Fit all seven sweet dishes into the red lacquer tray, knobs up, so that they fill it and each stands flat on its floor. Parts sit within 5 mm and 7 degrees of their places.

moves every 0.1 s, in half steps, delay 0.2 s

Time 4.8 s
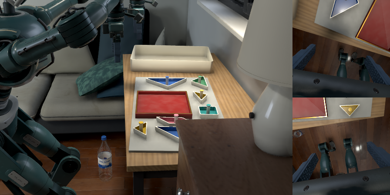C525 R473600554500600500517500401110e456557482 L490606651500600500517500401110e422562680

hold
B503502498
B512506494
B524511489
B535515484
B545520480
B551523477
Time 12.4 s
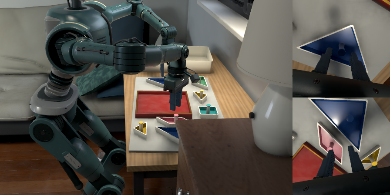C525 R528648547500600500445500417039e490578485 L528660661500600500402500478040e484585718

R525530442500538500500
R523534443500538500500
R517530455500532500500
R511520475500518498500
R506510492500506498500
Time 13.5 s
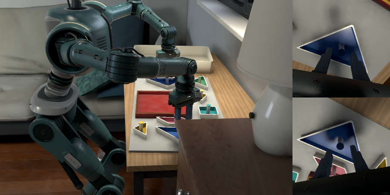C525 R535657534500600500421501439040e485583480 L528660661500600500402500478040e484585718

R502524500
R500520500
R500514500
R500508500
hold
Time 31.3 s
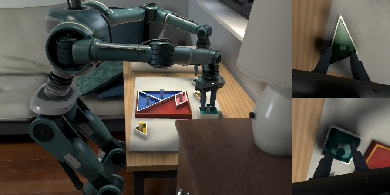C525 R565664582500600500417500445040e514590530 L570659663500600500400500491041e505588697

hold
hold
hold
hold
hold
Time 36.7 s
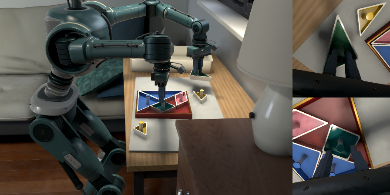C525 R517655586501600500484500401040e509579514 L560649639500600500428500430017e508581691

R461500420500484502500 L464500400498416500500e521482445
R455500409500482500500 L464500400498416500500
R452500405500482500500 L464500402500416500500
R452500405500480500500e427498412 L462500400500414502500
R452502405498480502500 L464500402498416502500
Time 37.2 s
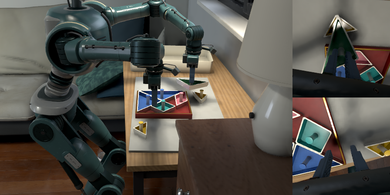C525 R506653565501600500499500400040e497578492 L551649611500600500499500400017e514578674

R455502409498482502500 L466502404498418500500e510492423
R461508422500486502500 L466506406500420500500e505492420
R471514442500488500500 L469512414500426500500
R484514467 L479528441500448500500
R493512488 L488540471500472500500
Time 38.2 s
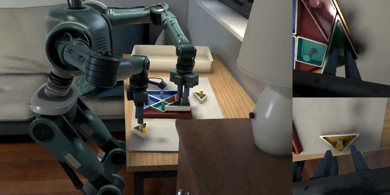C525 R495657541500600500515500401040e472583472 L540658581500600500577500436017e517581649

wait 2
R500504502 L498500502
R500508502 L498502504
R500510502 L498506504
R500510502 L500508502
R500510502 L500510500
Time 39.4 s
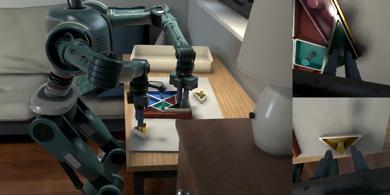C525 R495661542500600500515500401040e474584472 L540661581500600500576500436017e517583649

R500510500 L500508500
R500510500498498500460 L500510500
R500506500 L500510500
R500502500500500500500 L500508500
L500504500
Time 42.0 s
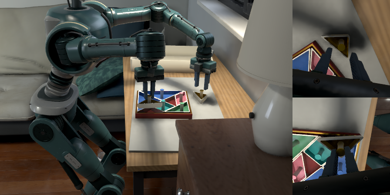C525 R504653579500600500402500479016e506577508 L565658619499600499571500430041e515584672

L500502500
hold
hold
R502500498
R504504498500502502500 L498504498
R504508498 L498508498
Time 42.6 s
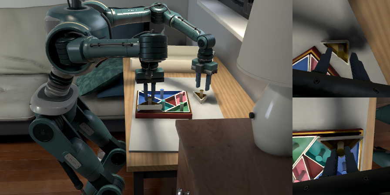C525 R504655580500600500402500482016e506578508 L566659620500600500571500430041e515584672

R502510500 L498512498
R500510500 L498510498
R500510500 L498510500
R500510500 L498510500
R500510500 L498510500
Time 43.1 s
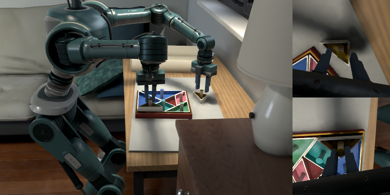C525 R504657580500600500401499483016e507580508 L565661619500600500571500430041e515586672

R500508500 L500510500
R500508500 L500510500
R500508500 L500510500
R500510500 L500510500
R500510500 L500508500500500500460
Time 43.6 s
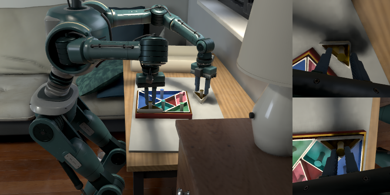C525 R504660580499600500402499483016e507581509 L565664620500600500571500430041e516587671

R500510500 L500506500
R500508500 L500502500
R500506500
hold
hold
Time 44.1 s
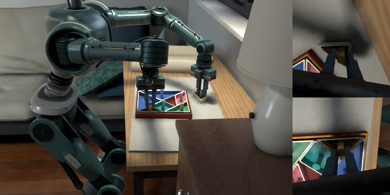C525 R504662580499600500401499483016e507582509 L565666619500600500571500430017e516588671

R500502500500500498524 L500488500e502486496
L500472500500502500500
L496446496500514498500
R500498500 L488430495500530500500
R500490500 L479434489500552500500
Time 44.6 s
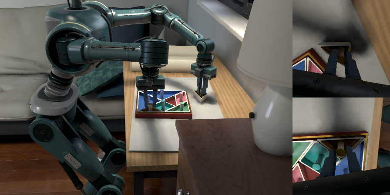C525 R505662580500600500401500483032e507583509 L565662619500600500570500429017e515584672

R500478498 L473448484500574500500
R499460490e489472485 L469472484502586500500e496482506
R499442476e480462469 L465490484500590500500e498490504
R497434456e465462448 L465500482500590500500e498498506
R498436440500500502500e452466431 L467500482500590500500e500502502
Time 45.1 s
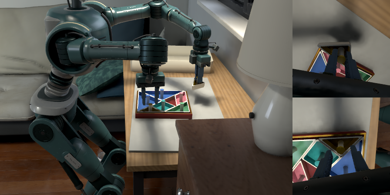C525 R504657579500600500401500483040e506579507 L559648616500600500524500403017e514578674

R498438430 L465500480500590500500e500504502
R498444426 L465500482500590500500e500502502
R498462430500500500500 L465500484500590500500e500504502
R498482436 L467500482500590500500e500502500
R497496456 L467500482500590500500e500502500
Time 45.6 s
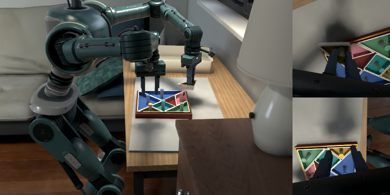C525 R504639561500600500402500483040e489571486 L549648611500600500435500424017e514579676

R499500476 L465498482500592500500e502502496
L465500482500592500500e502504496
L465500482500590500500e502500494
R500500500 L465500482500590500500
L467500482500590500500
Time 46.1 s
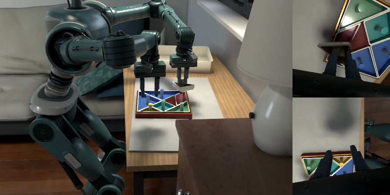C525 R504638552500600500402500483040e483572481 L539648606500600500400500501017e514579675

L467506482500590500500
L467514484500588500500e503508490
L473528486500572500500e504512492
L479538489500552500500e504518494
L490532495500530500500
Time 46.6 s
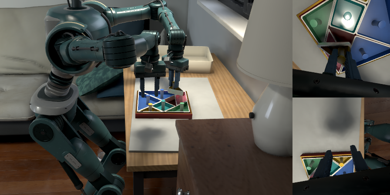C525 R504638552500600500401500483040e483572481 L530651601500600500434500575017e515582673

L496518498
L500508500
hold
L500500500500500500500
hold
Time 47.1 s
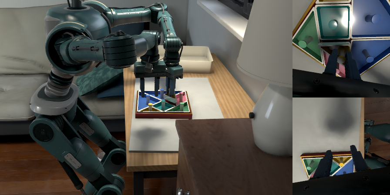C525 R504638552500600500401500483040e483572481 L528657600500600500449500586017e515584672

hold
L500504502
L500508504
L500510502500502500500
L500510500
L500510500
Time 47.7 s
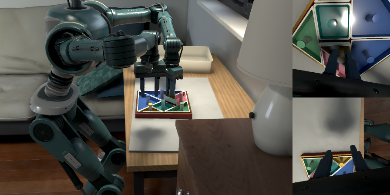C525 R504638552500600500401500483040e483572481 L528658600500600500450500586017e515585672

L500510500
L500510500
L500510500
L500510500
L500508500
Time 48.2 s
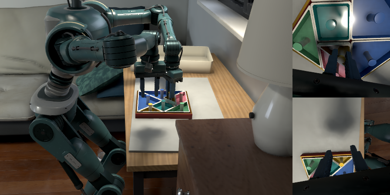C525 R504638552500600500401500483040e483572481 L528661600500600500450500587017e515587672

L500508500
L500508500
L500510500
L500510500
L500508500
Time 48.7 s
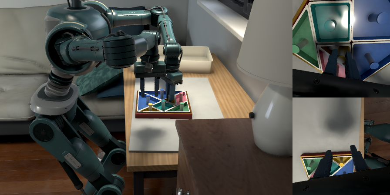C525 R504638552500600500401500483040e483572481 L528664600500600500450500587017e516588671

hold
hold
L502502500500498500524
hold
hold
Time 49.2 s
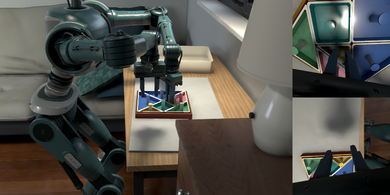C525 R504638552500600500401500483040e483572481 L528664600500600500449500586019e516589671

L500498500
L500490500
L500478502
L500460504
L498442508e495464514
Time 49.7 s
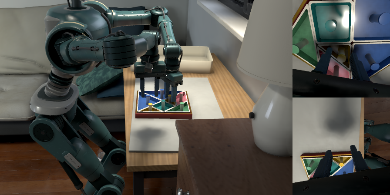C525 R504638552500600500401500483040e483572481 L528662600500600500449500586041e516588672

L499434524e490458529
L501434544e483462547
L502438562e476468562
L500446572e470474568
L500464574e466482570
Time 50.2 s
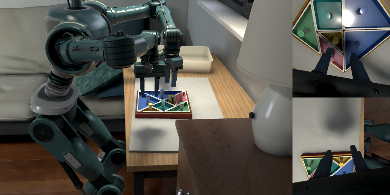C525 R504638552500600500401500483040e483572481 L528645610500600500449500586041e512578682

L502484574
L502496576
L502500576
L500500576
L500500574
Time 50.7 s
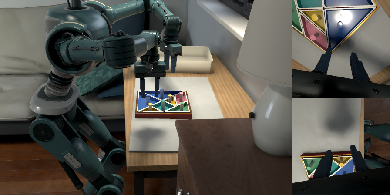C525 R504638552500600500401500483040e483572481 L528640630500600500449500586041e502577700

L502502572e455502551
L502502564
L501500544
L501498524
hold
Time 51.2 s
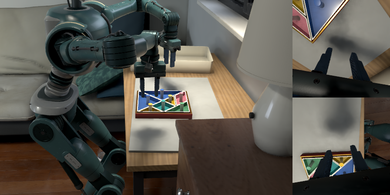C525 R504638552500600500401500483040e483572481 L528640648500600500449500586041e491579712

L500500502
hold
hold
hold
hold
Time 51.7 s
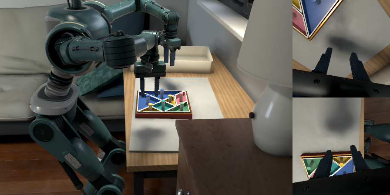C525 R504638552500600500401500483040e483572481 L528640649500600500449500586041e490579713

hold
hold
hold
hold
hold
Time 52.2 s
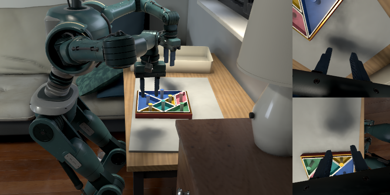C525 R504638552500600500401500483040e483572481 L528640649500600500449500586041e490579713

done
